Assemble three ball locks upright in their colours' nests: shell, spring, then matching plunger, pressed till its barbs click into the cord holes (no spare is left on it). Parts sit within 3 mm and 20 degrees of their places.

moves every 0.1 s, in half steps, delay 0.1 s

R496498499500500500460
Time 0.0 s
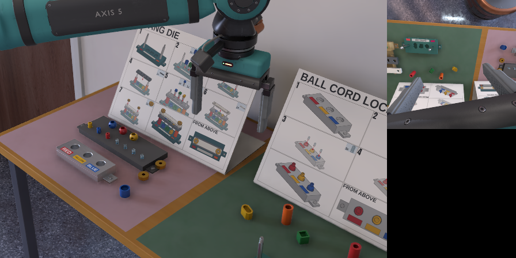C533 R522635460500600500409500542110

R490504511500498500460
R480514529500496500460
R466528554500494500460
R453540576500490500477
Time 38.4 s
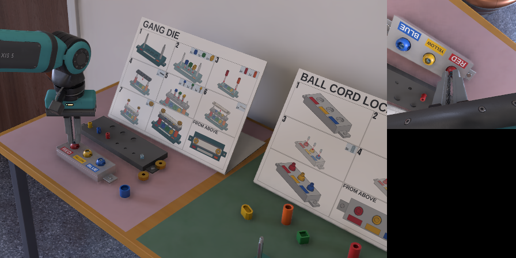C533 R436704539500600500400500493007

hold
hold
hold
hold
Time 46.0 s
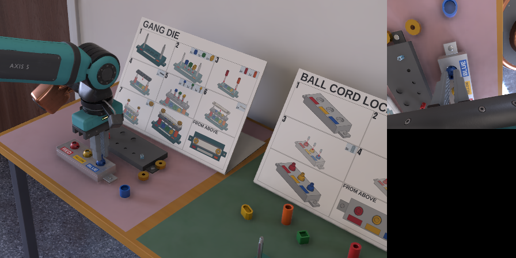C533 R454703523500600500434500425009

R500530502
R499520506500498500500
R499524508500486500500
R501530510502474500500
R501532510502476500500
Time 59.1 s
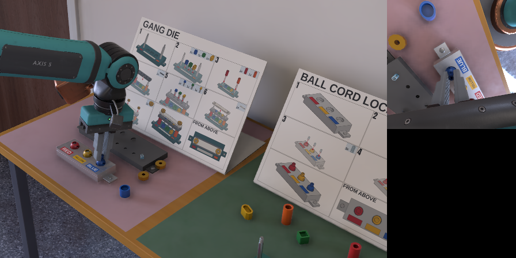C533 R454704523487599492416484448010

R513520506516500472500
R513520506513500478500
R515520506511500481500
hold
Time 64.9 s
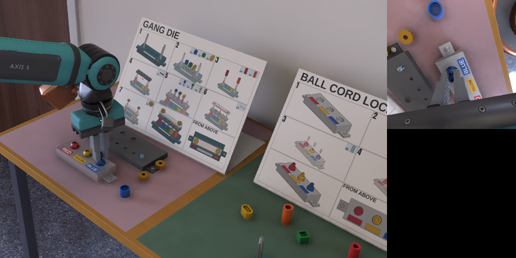C533 R454703523500600500420500440010

R530488531
R549492552500502500500
R561498566500504500500
R558514563500504500500
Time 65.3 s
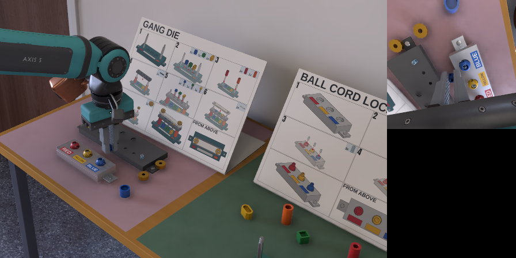C533 R460701530500600500419500441010

R547526551500504500500
R528530530
R514526516
R503520505
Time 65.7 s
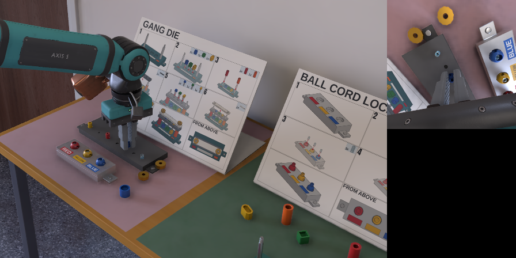C533 R469706538500600499418499443010

R500514502
hold
R498502498
hold
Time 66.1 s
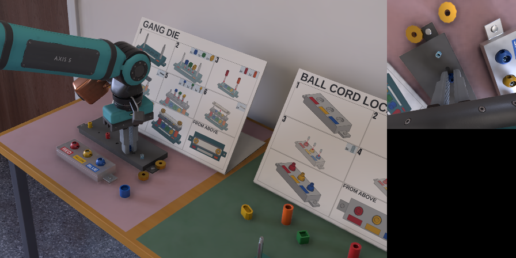C533 R469709539500600500418500443010

R498500498502500500511
hold
R498498500500500500500
hold
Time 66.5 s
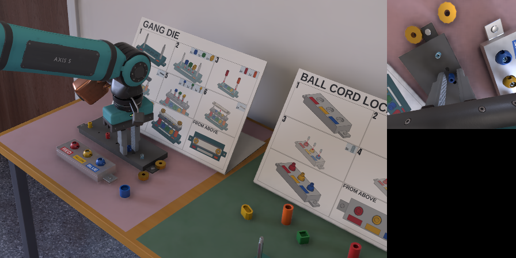C533 R469709539500600501418500443021

hold
hold
hold
R498492500500484500500
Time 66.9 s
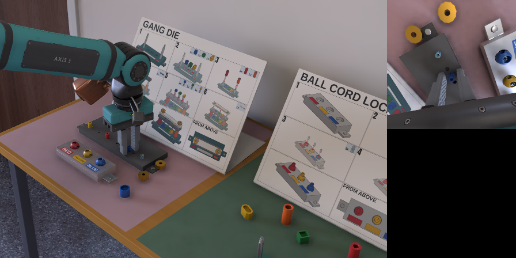C533 R469709539500600500418500442021

R498488500500470500500
R496488499500458500500
R496492497500460500500
R498494498500472500500
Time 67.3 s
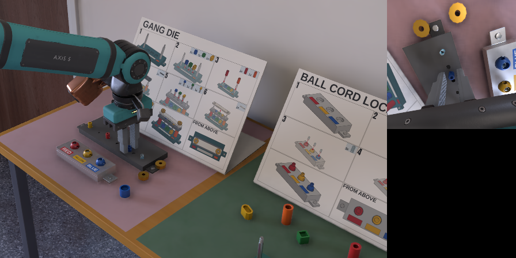C533 R469707539500600500430500428021

hold
hold
hold
R498498500500500498479
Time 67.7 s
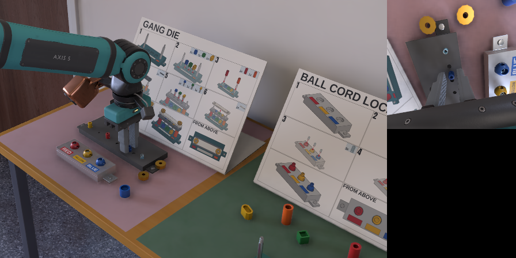C533 R469707539500600500437500422021

hold
hold
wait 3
R498480498
R497464495500500502500
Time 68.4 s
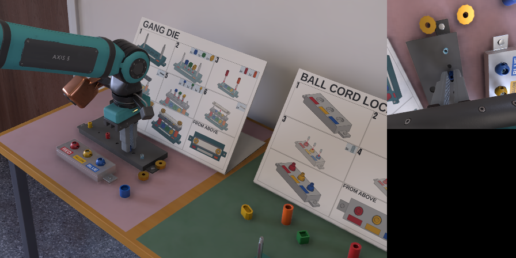C533 R469707539500600500437500422010

R484458484493500507500
R468466467482502514500
R449478448471502522500
R437490434463504529500
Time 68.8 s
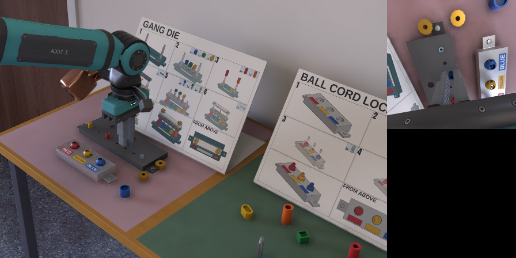C533 R466701536496600496437494422010

R439500436465504529500
R451506446472504524500
R469506465482502516500
R481504479489500508500
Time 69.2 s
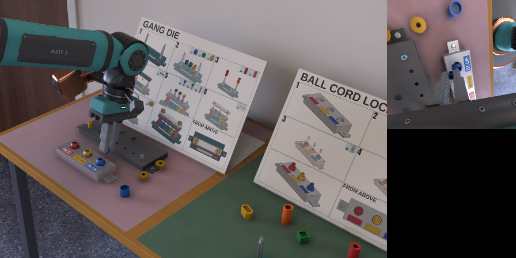C533 R456701526480595477439469427010

hold
hold
hold
R498500500
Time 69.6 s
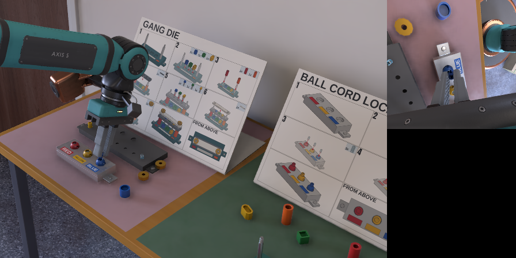C533 R454701523476593472440463429010

R498504500
R500506500
hold
R502500500502500498500
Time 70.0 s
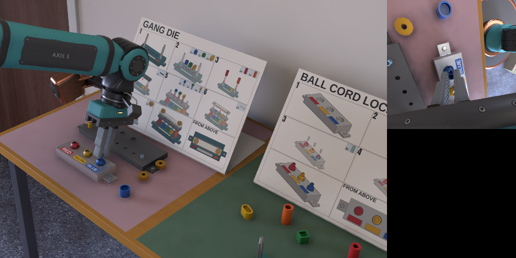C533 R454702523476593472440463429010

hold
R500498500502500498500
hold
hold
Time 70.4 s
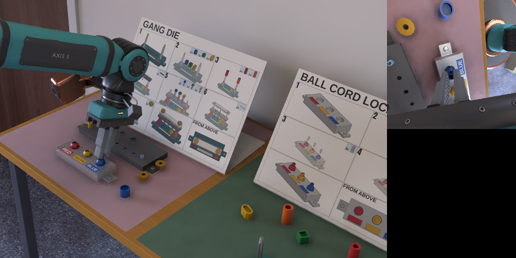C533 R454703524477593473440464429010

hold
R498498500507500495500
R498498498514500490500
R498498498518500484500
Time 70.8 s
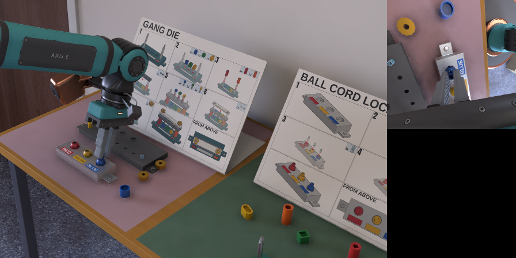C533 R454703524478594475439467428010

R498498498519500483500
R498498500519500483500
R498498500518500484500
R498500500518500484500
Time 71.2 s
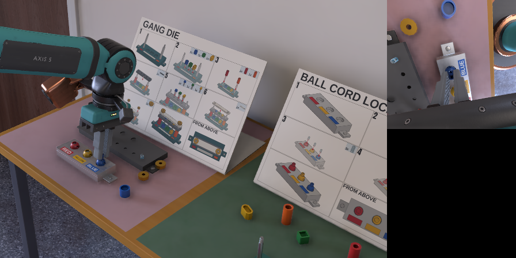C533 R454703523488598486436482425010

R498502500516500486500
R498500500512500490500
hold
R500500500
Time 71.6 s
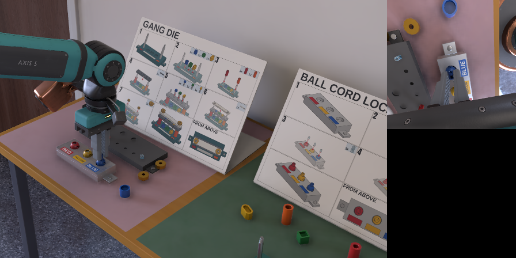C533 R454703523496600495435494424010

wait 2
R502502500
R502502502502500498500
R502504502505500497500
R503506505507500495500
hold
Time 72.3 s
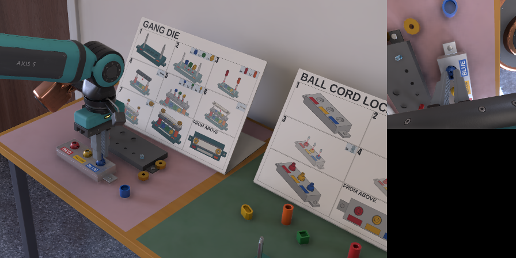C533 R454703523497600496435495424010

hold
hold
R503512505
R504520503
R502526502
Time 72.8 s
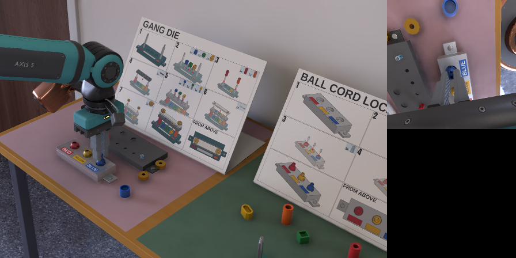C533 R454703523497600497435496424010

R502534502503500496500
R502538502
R502542502
R502542502
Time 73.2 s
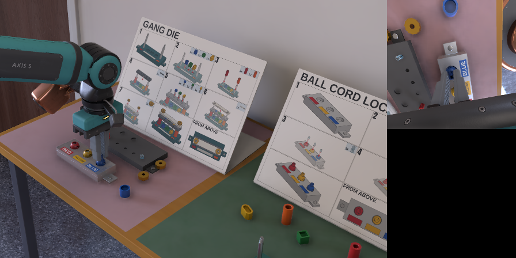C533 R454703523499600498435498424010

hold
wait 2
R502542502502500500500
R500544500
R500546500
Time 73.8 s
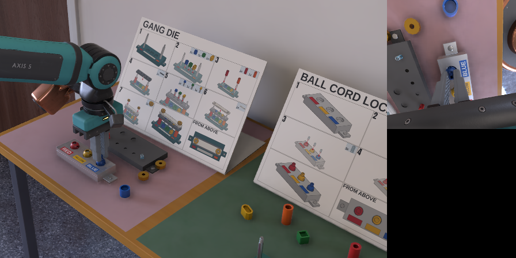C533 R454703523499600498435498424010

hold
R500542500500500500500
hold
hold
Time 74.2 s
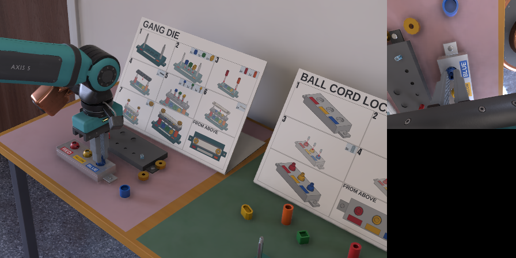C533 R454704523500600500435500424010

R500544500
R500546500
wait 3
R498524500
R498506498
R498500498
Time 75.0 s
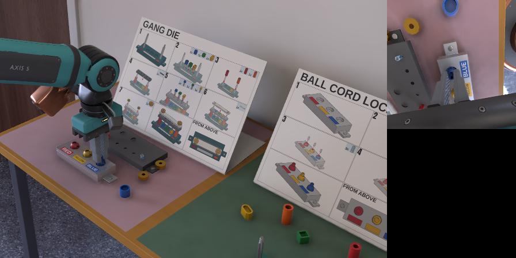C533 R454704523500600500435500424010

R498500498500500502512
hold
R498500498500500500500
hold
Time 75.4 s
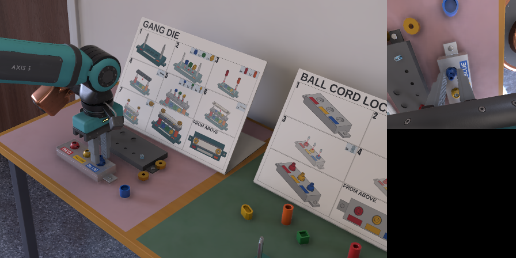C533 R454704523499600500435499424022

R496496499
hold
R498496500
hold
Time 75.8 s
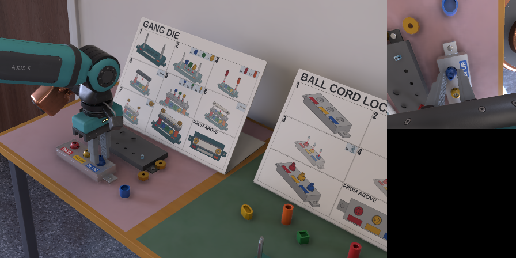C533 R454704523499600499435499424022

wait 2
R498488498
R498478502500498500500
R491476519500488500500
R484482542500474500500
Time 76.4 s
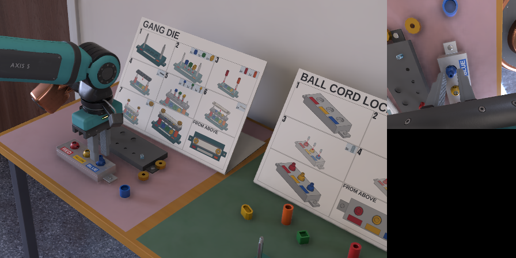C533 R454702523499600499436499423022

R475488571500456500500
R471492591500442500500
R467498600502436500500
R465500604502434500500
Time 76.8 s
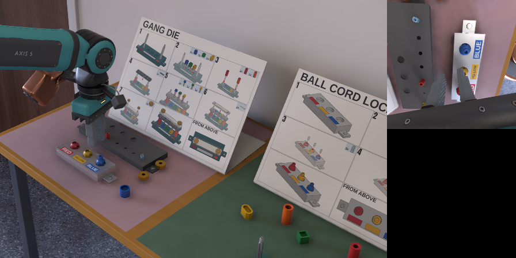C533 R449700537500600499461499408022

R465498604502434500500
R465498602502436500500
R469498586502446500500
R476498567502458500500
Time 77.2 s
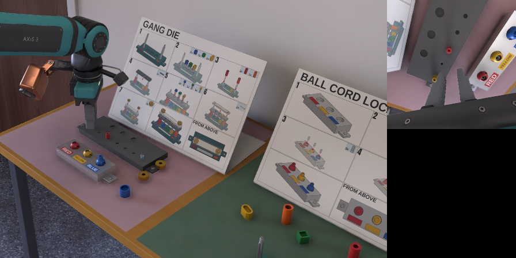C533 R443700556500600499501499400022

R484498542502472500500
R491498523502484500500
hold
hold
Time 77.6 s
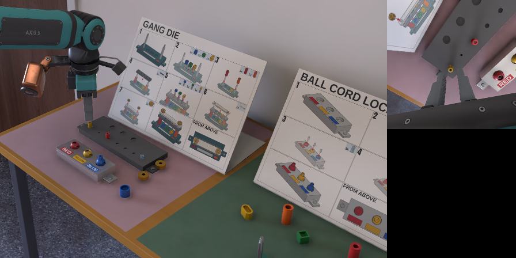C533 R441700564500600500518500402022

R500498500500500500500
hold
hold
R498510498
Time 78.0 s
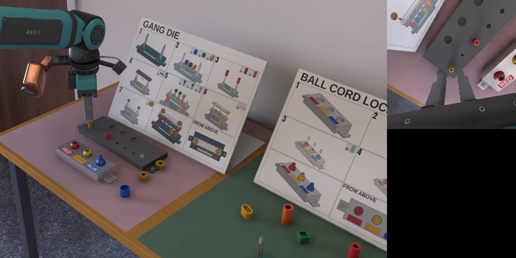C533 R441701564500600500519500402022

R498524498
R500530498
R500528498
R498518498
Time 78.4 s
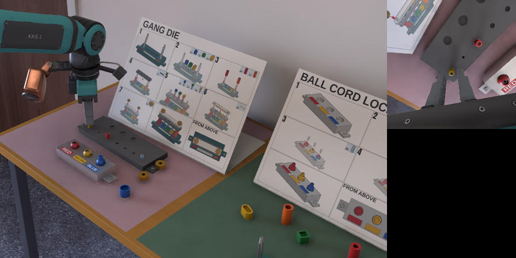C533 R441705564500600500519500402022

R498510500
hold
hold
R500498498500500500479
